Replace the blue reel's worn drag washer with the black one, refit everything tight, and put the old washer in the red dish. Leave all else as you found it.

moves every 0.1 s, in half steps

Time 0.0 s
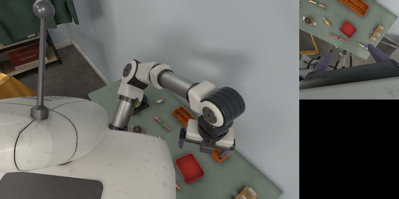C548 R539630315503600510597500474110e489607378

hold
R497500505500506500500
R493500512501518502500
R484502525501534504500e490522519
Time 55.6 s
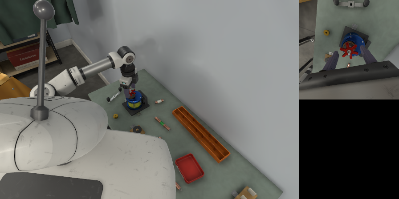C548 R474676423500600500543500590068e401628370

R500500500501608502500
R500502500500608500500
R500500500498606501500
R500500500499606502500e501502502
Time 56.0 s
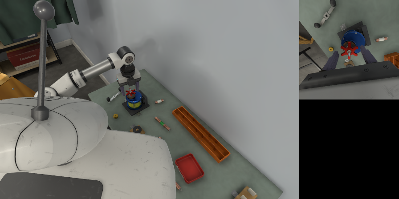C548 R474676423500600500595500532068e401635372

R500500500500608500500
R500500500500608500500e498500499
R500502500500608500500e499492496
R500500500500608500500
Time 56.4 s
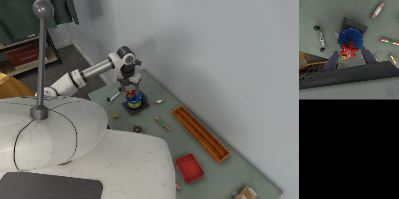C548 R474676423500600500589500455068e401634372

R500498500500608500500e501506502
R500500500498606501500e502496499
R500500500501606502500
R500500500500608500500e499496498
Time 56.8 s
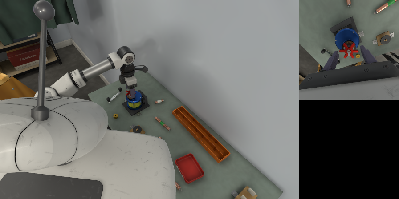C548 R474676423500600500531500405068e401635372

R500500500500608500500e499494498
R500500500500608500500
R500500500499608502500e500500500
R500500500499608502500e502494499
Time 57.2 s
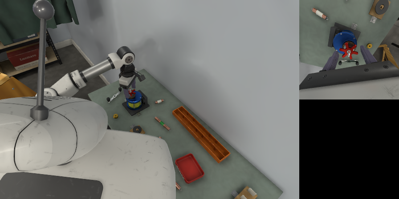C548 R474676423500600500453500412068e401635372

R500498500500606500500
R500500500500606500500e499496498
R500502500500608500500
R500500500501608502500e502496499
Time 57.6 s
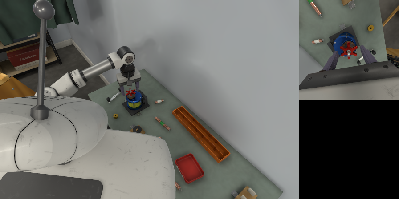C548 R474676423500600500404500471068e401635372

R500500500498608501500e501490498
R500500500499588502476
R500500500500554500500
R500502500500524500500
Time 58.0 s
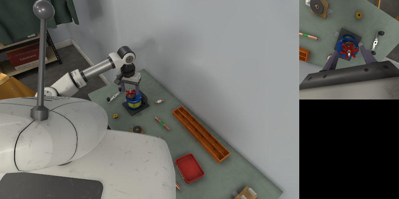C548 R474676423500600500405500532068e401635373

hold
hold
hold
hold
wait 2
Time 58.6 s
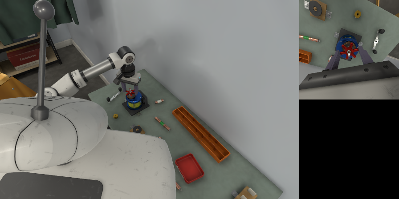C548 R474676423500600500406500535057e401635373

R500498500500456500500
R500498500500412500500
R500498500502392499500
R500498500502390499500e502462485
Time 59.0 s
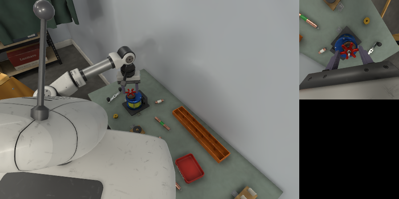C548 R475676423500600500401500484057e401631371

R500498500500390500500
R500498500500392500500
R498498501502392499500e498492494
R498498501502390499500
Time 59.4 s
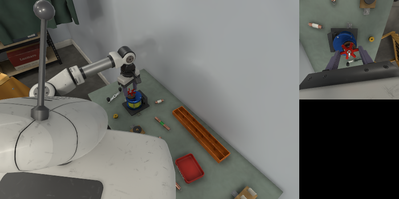C548 R475676423500600500443499418057e402626369

R498498501502390499500e496506499
R500498500502392499500
R500498500502392499500e496504499
R498498501502390499500e496504499
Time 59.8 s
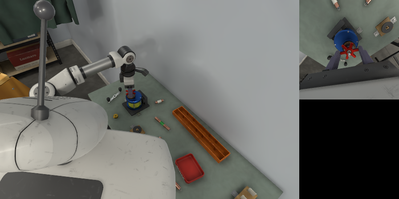C548 R475676423500600499519499402057e402625369

R498498501502390499500e497498497
R498498499502390499500e497502497
R499498498502392501500
R499498498502392501500e498504501
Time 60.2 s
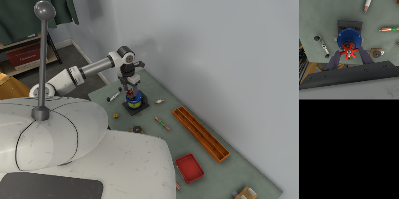C548 R475676423501600499584499446057e402625369

R499498498502390501500
R499498498501390502500e499508504
R499498498501392502500e501504502
R499498498500392500500e501504502
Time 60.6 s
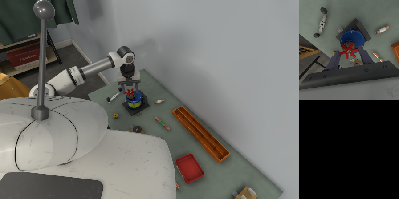C548 R474676423500600500597499523057e401626369

R499498498500390500500e501502502
R499498498500390500500e502494499
R499498498500392500500e501502502
R499498498500392500500
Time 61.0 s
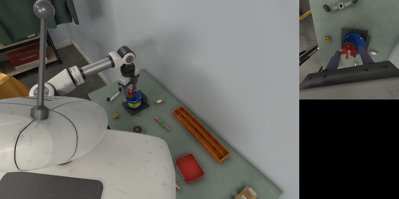C548 R474676423500600500550500586057e402626369

R499498498500392500500
R500498500500398500500e504482493
R500498500500436500500
R500500500500476500500
